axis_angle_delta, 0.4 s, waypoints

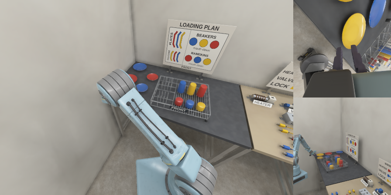R 582 261 48, 44 -44 -79, 56 -55 62, 21. Base. Camera 19 176 679, 67 -8 -73, -12 -99 0

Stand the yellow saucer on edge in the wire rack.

position: 1.4 -1.5 -2.5; rotation: 0.22 -0.02 -0.98 0.5
base: 0.0 0.0 0.0
